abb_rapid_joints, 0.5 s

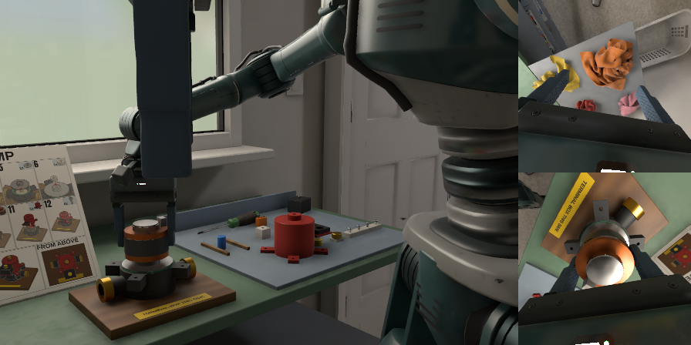R joints 51 63 -73 96 71 -74 128, 427 -352 115, 0 1 -100, 100 -8 0, 79. L joints 102 72 -90 127 100 -97 56, 346 282 365, 0 0 -100, 0 100 0, 110. Torso joints 493. Base. Camera 333 563 393, -12 -98 -17, -99 12 0
T_ROB_R: MoveAbsJ [51.2,62.5,-73.2,96.0,70.9,-74.0,128.1], vmax, fine, tool0;
T_ROB_R: g_MoveTo 78.8;
T_ROB_L: MoveAbsJ [102.4,72.0,-90.0,127.3,100.2,-97.0,55.9], vmax, fine, tool0;
T_ROB_L: g_MoveTo 110.0;
Set_torso [492.9];
Set_base [0.0,0.0,0.0];

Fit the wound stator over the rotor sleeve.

T_ROB_R: MoveAbsJ [50.3,61.9,-73.5,95.1,70.2,-72.9,128.0], vmax, fine, tool0;
T_ROB_R: g_MoveTo 70.7;
T_ROB_L: MoveAbsJ [102.4,72.1,-90.0,127.4,100.2,-97.0,55.9], vmax, fine, tool0;
Set_base [-0.1,-0.2,0.0];
